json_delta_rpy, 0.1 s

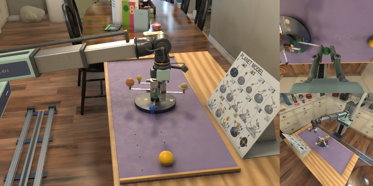R 846 -152 147, 0 0 -100, 0 -100 0, 22. Camera 594 -1371 819, 12 88 -47, 99 -14 -2

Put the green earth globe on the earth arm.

{"arm": {"position": {"x": -2.6, "y": 20.5, "z": 3.7}, "grip": 0.00}}
